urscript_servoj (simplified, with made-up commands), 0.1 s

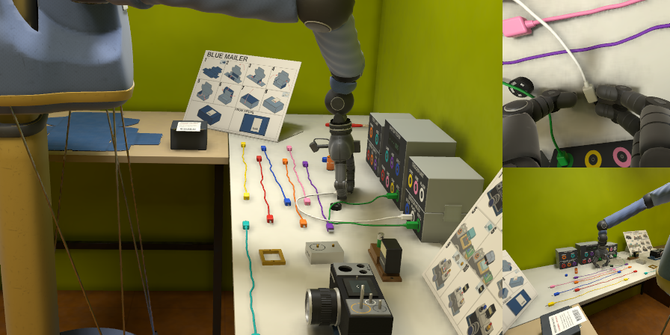R joints 88 40 -116 104 -64 -14 88, 731 -241 5, 11 -5 -99, 42 91 0, 26, tips 0 -25 158, 15 24 160, -15 24 160. Torso joints 796. Base. Camera 90 -1874 640, 21 93 -31, 98 -22 3
servoj([1.5417, 0.6921, -2.0176, 1.8171, -1.1158, -0.2528, 1.5364])
rq_move(211)
set_thumb([0.000, -0.025, 0.158])
set_index([0.015, 0.024, 0.160])
set_middle([-0.015, 0.024, 0.160])
set_torso([0.796])
set_base([0.000, 0.000, 0.0000])

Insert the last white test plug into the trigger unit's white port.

set_thumb([0.000, -0.024, 0.158])
set_base([0.000, 0.000, -0.0006])
